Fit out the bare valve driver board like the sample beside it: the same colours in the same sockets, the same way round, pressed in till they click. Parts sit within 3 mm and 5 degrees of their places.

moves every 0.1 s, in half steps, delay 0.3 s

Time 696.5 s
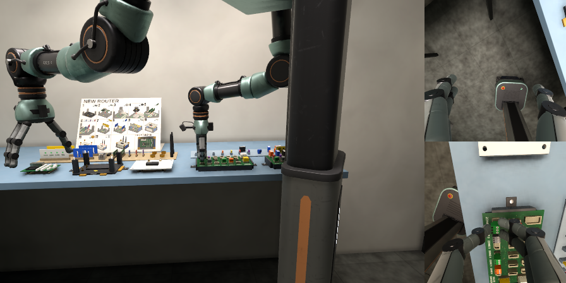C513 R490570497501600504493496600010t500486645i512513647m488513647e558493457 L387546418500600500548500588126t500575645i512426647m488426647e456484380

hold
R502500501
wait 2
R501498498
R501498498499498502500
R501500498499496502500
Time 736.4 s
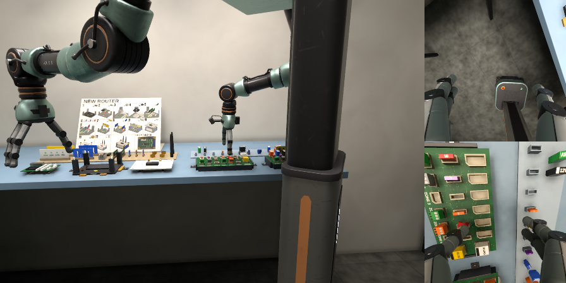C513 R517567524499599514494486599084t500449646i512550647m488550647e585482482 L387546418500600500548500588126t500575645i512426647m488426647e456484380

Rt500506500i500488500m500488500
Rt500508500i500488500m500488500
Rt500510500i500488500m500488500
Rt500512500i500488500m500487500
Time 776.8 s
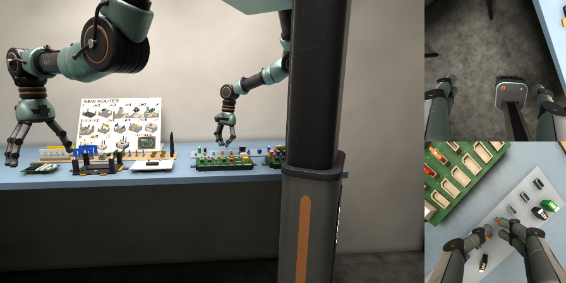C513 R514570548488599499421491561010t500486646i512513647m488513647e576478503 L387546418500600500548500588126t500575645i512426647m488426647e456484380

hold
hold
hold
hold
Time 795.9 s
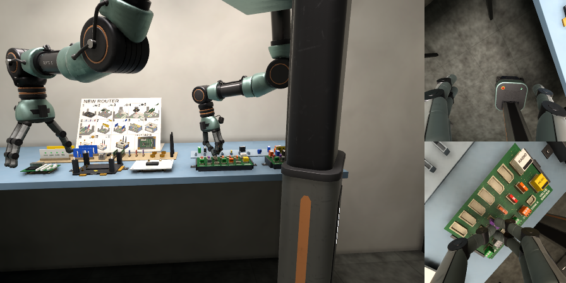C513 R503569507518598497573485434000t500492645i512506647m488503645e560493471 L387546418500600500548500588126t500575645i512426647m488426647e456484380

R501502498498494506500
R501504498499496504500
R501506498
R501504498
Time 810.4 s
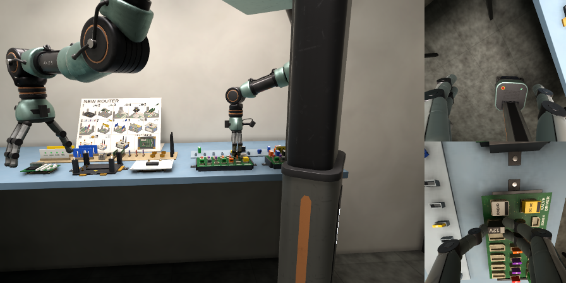C513 R525572520500600499507499400023t500480645i512520646m488520646e589479487 L387546418500600500548500588126t500575645i512426647m488426647e456483380

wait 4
Rt500502500i500498500m500499500
Rt500501500i500499500m500499500
Rt500499500i500502500m500502500
Rt500497500i500503500m500503500
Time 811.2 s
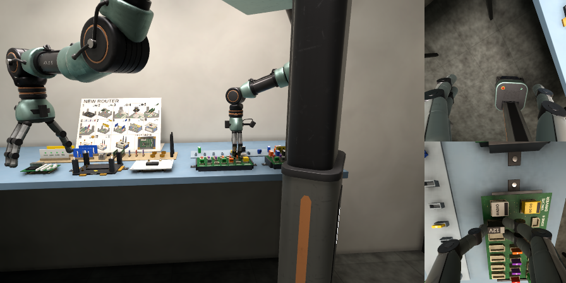C513 R525572520500600499507499400024t500480646i512520646m488520646e589479486 L387546418500600500548500588126t500575645i512426647m488426647e456483380

Rt500496500i500504500m500504500
hold
Rt500497500m500501500
Rm500501500
R501496498
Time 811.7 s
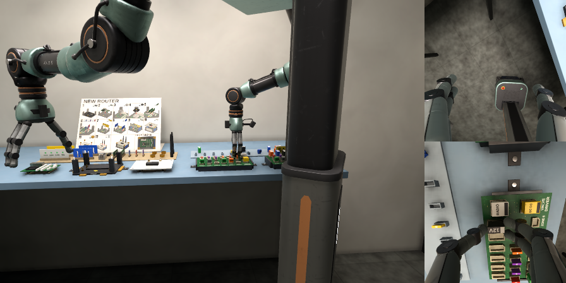C513 R525572520500600499507499400030t500476646i512524647m488523646e589479486 L387546418500600500548500588126t500575645i512426647m488426647e456483380

R501490498
R501482498
R501476496503498500500
R501478488
R503486477502500501500
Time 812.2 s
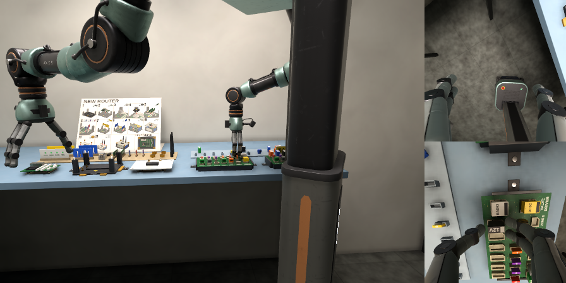C513 R525571520500600499507499400034t500474646i512525647m488525646e590478487 L387546418500600500548500588126t500575645i512426647m488426647e456483380

R503492470
R503496467
R503502472
R503506482
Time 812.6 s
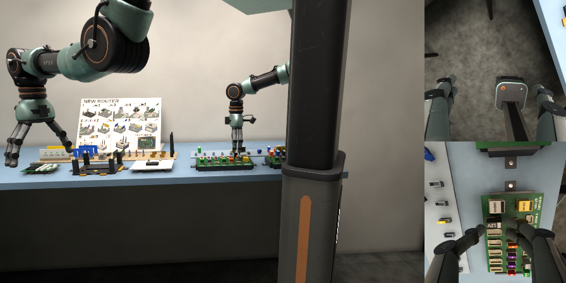C513 R526567517500600501508501400034t500474646i512525647m488525646e592477485 L387546418500600500548500588126t500575645i512426647m488426647e456483380

R502510494
R504516501
R506522502
R509530502
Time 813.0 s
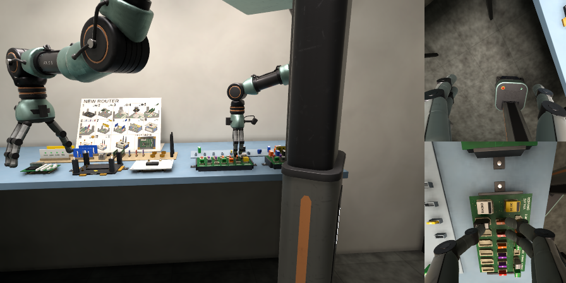C513 R526568513500600501508501400034t500474646i512525647m488525646e593478482 L387546418500600500548500588126t500575645i512426647m488426647e456483380

R512534501t500496501
R512534501t500495502
Rt500493504
R511528496t500492505
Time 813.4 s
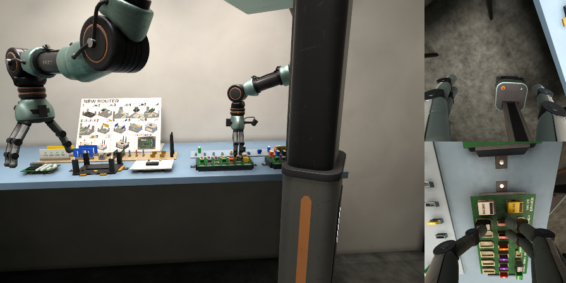C513 R526569514499600503508503400030t500478643i512525647m488525646e592478481 L387546417500600500548500588126t500575645i512426647m488426647e456483380

R508518493t500490506
R504506491t500489506
R503502492t500490506
Rt500491504
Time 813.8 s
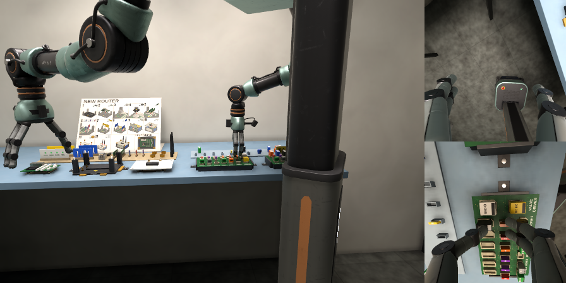C513 R526570514499600504508504400029t500478642i512525647m488525646e592479481 L387546417500600500548500588126t500575645i512426647m488426647e456483380

hold
Rt500492503
hold
R502502501t500493502
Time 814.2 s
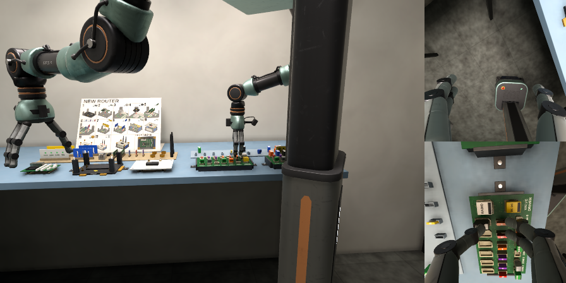C513 R526568513499600502508502400034t500474646i512525647m488525646e593478481 L387546418500600500548500588126t500575645i512426647m488426647e456483380

R503490502497502500500
R505484506497518500500
R510484510497546500500t500502498
R523492520499576502500t500505497
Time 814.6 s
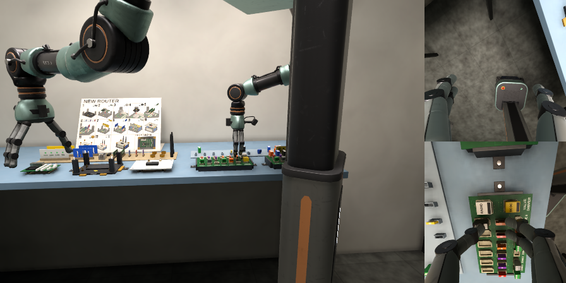C513 R526568512499600502507502400037t500471648i512525647m488525646e593478482 L387546418500600500548500588126t500575645i512426647m488426647e456483380

R536496532499598502500t500506497
R549498548500610500500
R560498560500618500500
R562500567499616502500t500501500
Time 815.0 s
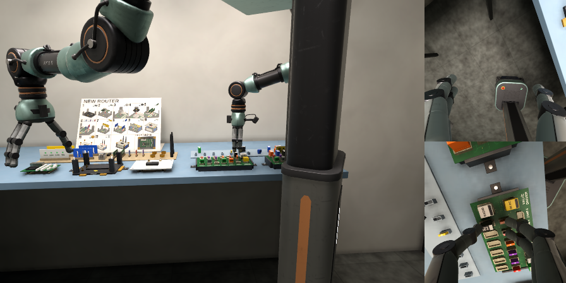C513 R529566516499600501469501405037t500471646i512525647m488525646e597473488 L387546418500600500548500588126t500575645i512426647m488426647e456484380

R565498570499618502500
R563498566500614503500
R564498564502614501500
R566498565500616500500
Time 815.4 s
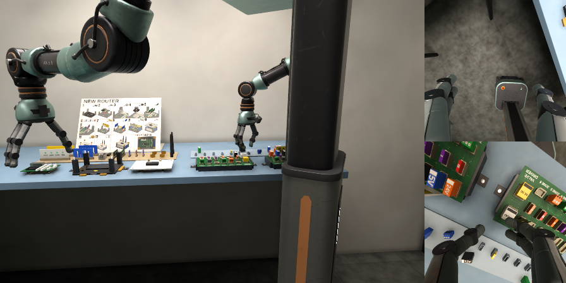C513 R541566529500600500409500459034t500474645i512525647m488525646e601461502 L387546418500600500548500588126t500575645i512426647m488426647e456483380

R565496567499618502500
R565498567499616502500
R562498564500614500500
R555504557500614500500
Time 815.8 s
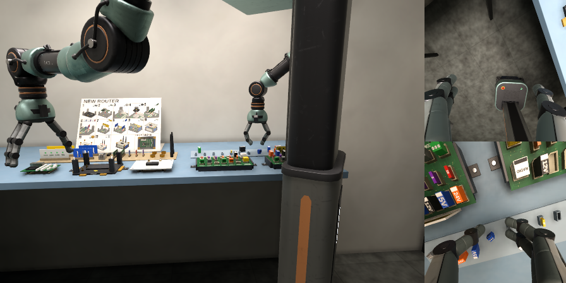C513 R554566543500600501408499540034t500474645i512525647m488525646e602451512 L387546418500600500548500588126t500575645i512426647m488426647e456483380

R546516545500616500500
R533524530502598501500
R519524515502568501500
R506518505500538500500
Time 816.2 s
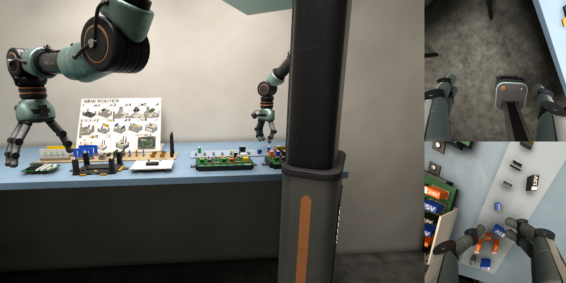C513 R566567557499600500467499594034t500474645i512525647m488525646e600450514 L387546418500600500548500588126t500575645i512426647m488426647e456483380

hold
hold
hold
hold
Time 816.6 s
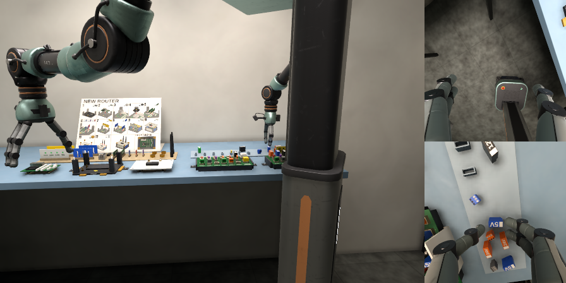C513 R569571560499600500510500599034t500474645i512525647m488525646e598455512 L387546418500600500548500588126t500575645i512426647m488426647e456483380

hold
hold
R501498498
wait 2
R502500497500502500500
R502504497
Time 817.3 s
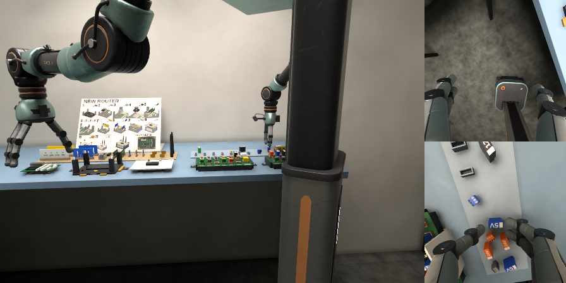C513 R569572560499600500510500600034t500474645i512525647m488525646e598455512 L387546418500600500548500588126t500575645i512426647m488426647e456483380

R502510497502502501500
R501516498502502501500
R501518498
R501516498t500504500i500496500m500496500
R502510497t500505500i500495500
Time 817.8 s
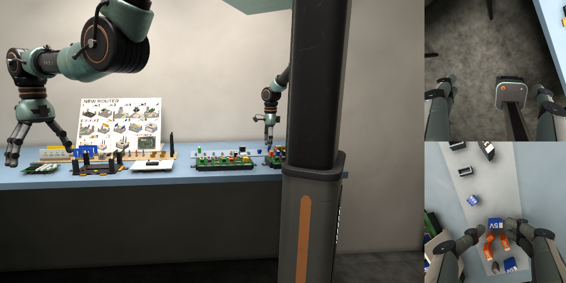C513 R570573560499600501511499599034t500474645i512525647m488525646e597458511 L387546418500600500548500588126t500575645i512426647m488426647e456483380

R500504497i500495500m500495500
Rt500502500i500499500m500499500
Rt500503499i500498499m500498499
Ri500498499
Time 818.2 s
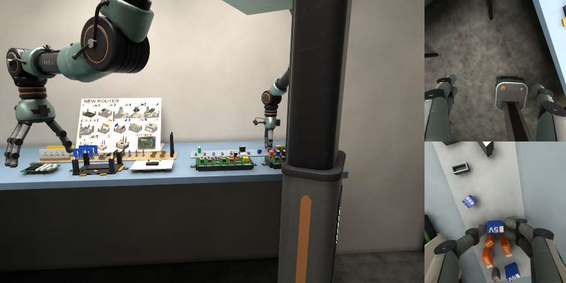C513 R570577560499600501511499599027t500477645i512522647m488522646e595461510 L387546418500600500548500588126t500575645i512426647m488426647e456483380

Rt500503499i500497499
Rm500498500
R501498498
R501494498
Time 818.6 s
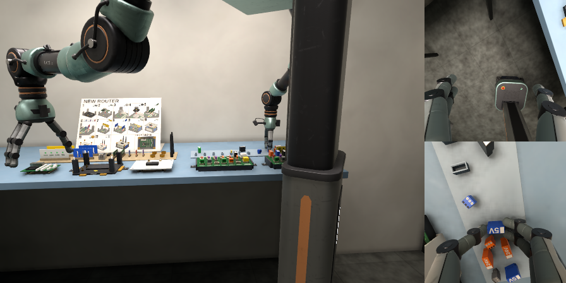C513 R570577560499600501511499599025t500479645i512520646m488520646e595461509 L387546418500600500548500588126t500575645i512426647m488426647e456483380

R501480498
R501462498501498498500
R498440496501486498500
R490432490500466500500
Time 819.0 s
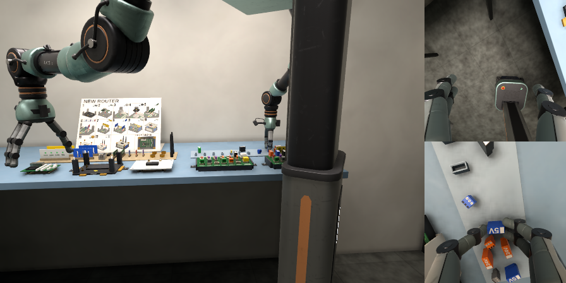C513 R570576560499600501512499599024t500479645i512520646m488520646e596460510 L387546418500600500548500588126t500575645i512426647m488426647e456483380

R474450478498434499500
R457476465498406499500t500503499
R438492453500390500500i500497499
R427496447500386500500m500498499
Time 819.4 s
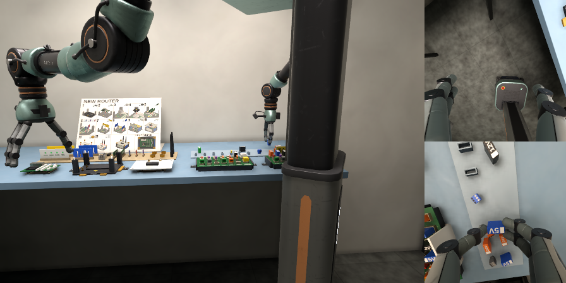C513 R569565559500600501495499600024t500479645i512520646m488520646e600446517 L387546418500600500548500588126t500575645i512426647m488426647e456483380

R421498442500388500500
R418498440498386499500
R418498440498386499500
R416498439500384500500i500497500m500498500
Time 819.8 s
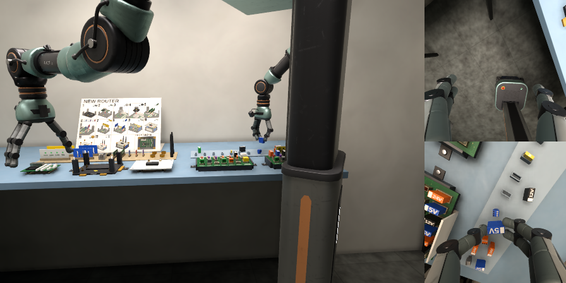C513 R555564550500600501426499567024t500479645i512520646m488520646e600450514 L387546418500600500548500588126t500575645i512426647m488426647e456483380

R418498440500386500500
R419498441500386500500
R419498441500388500500
R419498441500386500500
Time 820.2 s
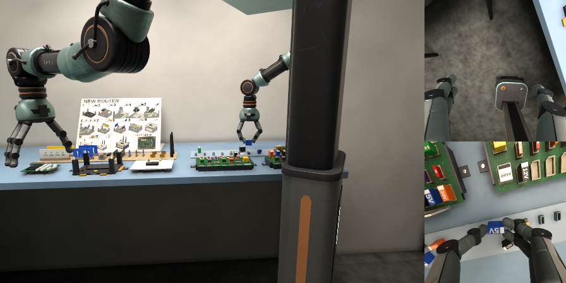C513 R538564538500600500400500491024t500479645i512520646m488520646e596464504 L387546418500600500548500588126t500575645i512426647m488426647e456483380

R424498445500386500500
R432500451500388500500
R448510463500396500500
R467522475500412500500
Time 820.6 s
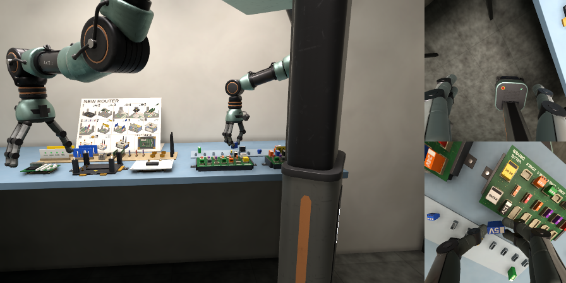C513 R521564526500600500438500422024t500479645i512520647m488520646e586479491 L387546418500600500548500588126t500575645i512426647m488426647e456483380

R485526486500444500500
R495522494500476500500
R501512498
hold
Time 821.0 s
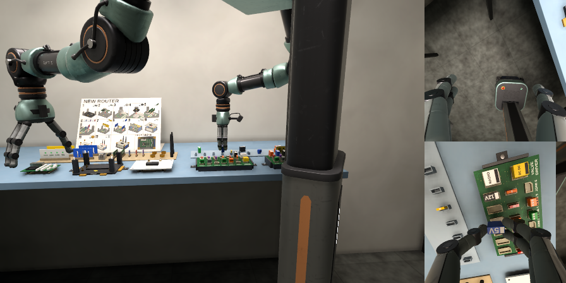C513 R511567519500600500501500400024t500479645i512520647m488520646e578486483 L386546418500600500548500588126t500575645i512426647m488426647e456484380

hold
hold
hold
R501500498
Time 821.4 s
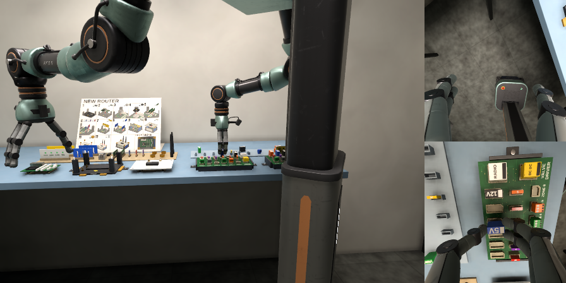C513 R511569519501600500506500400024t500479645i512520647m488520646e577486482 L387546418500600500548500588126t500575645i512426647m488426647e456484380

R501502498498500499500
R501502498497500498500
R501502498
R503504500
R503504500
R501502498
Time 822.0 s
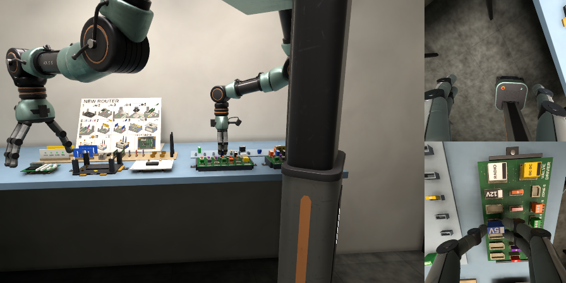C513 R511570519502600498506498400024t500479645i512520647m488520646e576487483 L387546418500600500548500588126t500575645i512426647m488426647e456484380

R501502496
R500500497
R500500500
hold
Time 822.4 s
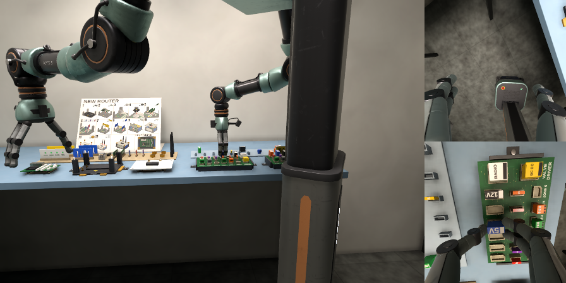C513 R511571519502600498506498400024t500479645i512520647m488520646e575487482 L387546418500600500548500588126t500575645i512426647m488426647e456484380

hold
R503500500
hold
R501500498
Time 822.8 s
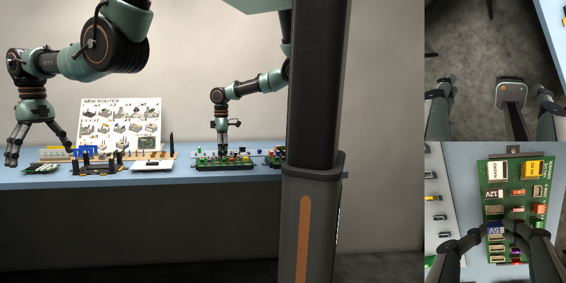C513 R511572519502600498506498400024t500479645i512520647m488520646e575487482 L387546418500600500548500588126t500575645i512426647m488426647e456484380

hold
hold
hold
hold
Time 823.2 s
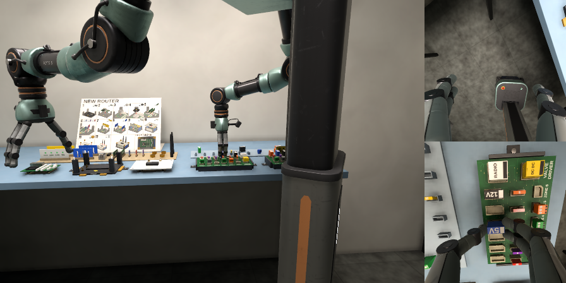C513 R511572519502600498506498400024t500479645i512520647m488520646e575487482 L387546418500600500548500588126t500575645i512426647m488426647e456484380

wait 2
Rt500502500i500498500
Rt500501500i500499500m500499500
Rt500498500i500502500m500502500
Rt500497500i500503500m500503500
Rt500496500i500504500m500504500
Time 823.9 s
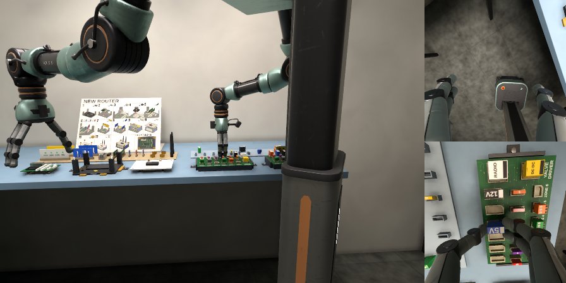C513 R511572519502600498506498400024t500479645i512520647m488520646e575487482 L387546418500600500548500588126t500575645i512426647m488426647e456484380

Rt500498500
Rt500498500i500503500
hold
R501496498m500501500
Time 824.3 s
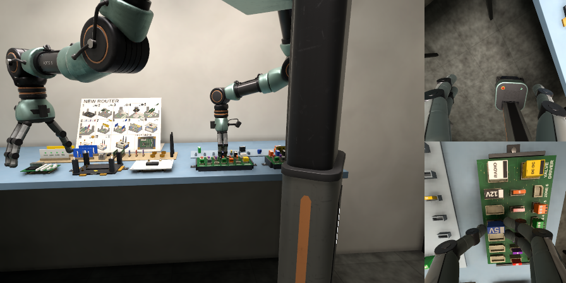C513 R511572519502600498506498400032t500475645i512524647m488524647e575487482 L387546418500600500548500588126t500575645i512426647m488426647e456484380

R502488497502500501500
R502482497503500502500
R502476497503500502500
R503478490503500502500
R501484478
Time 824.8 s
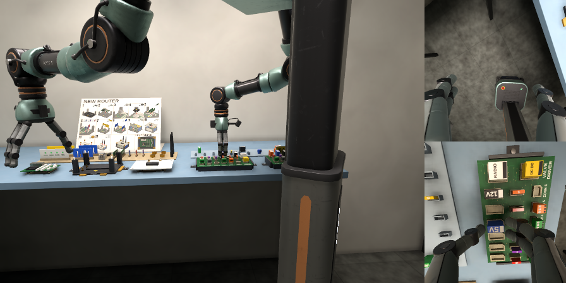C513 R511570519501600499506499400034t500474645i512525647m488525647e576486482 L387546418500600500548500588126t500575645i512426647m488426647e456484380

R501492468
R501498466
R503502472
R503504482
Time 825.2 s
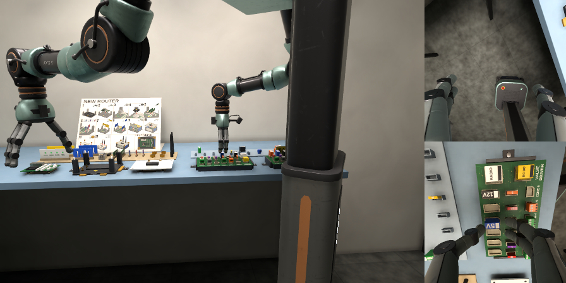C513 R511567515500600501506501400034t500474645i512525647m488525647e579486480 L387546418500600500548500588126t500575645i512426647m488426647e456484380

R502510494
R504516501
R508522503
R510530503t500498501
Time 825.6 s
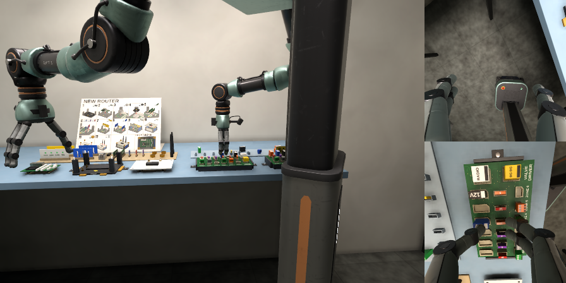C513 R511568512500600501506501400034t500475645i512525647m488525647e579487476 L387546418500600500548500588126t500575645i512426647m488426647e456484380

R512534501t500495502
R511534498t500494504
Rt500491505
R511528496t500490506
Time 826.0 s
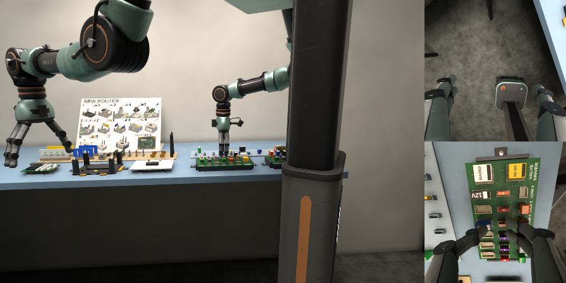C513 R511570513499600504507504400029t500480642i512525647m488525647e579487476 L387546417500600500548500588126t500575645i512426647m488426647e456483380

R508520493t500488506
R504508491t500487507
R502502491t500487506
Rt500488505
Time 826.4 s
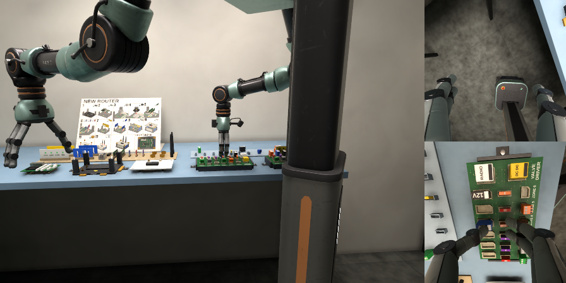C513 R511569513499600504507504400029t500479643i512525647m488525647e579487476 L387546417500600500548500588126t500575645i512426647m488426647e456483380

Rt500489503
hold
Rt500490502
R503502502497500500500t500504500i500494500m500495500
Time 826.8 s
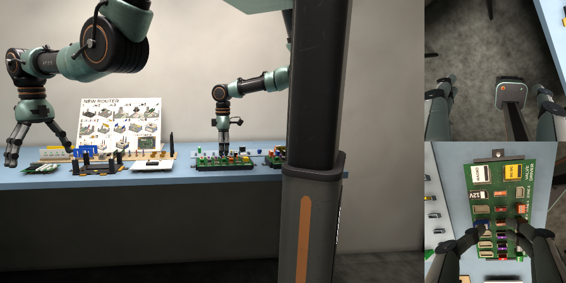C513 R511568511500600502506502400034t500474647i512525647m488525647e579487476 L387546418500600500548500588126t500575645i512426647m488426647e456483380

R503488502t500506499
R513482510497504500500i500494499m500495500
R531484521499512502500t500506498i500498499m500499500
R564492538499524502500t500502499i500498500m500498500
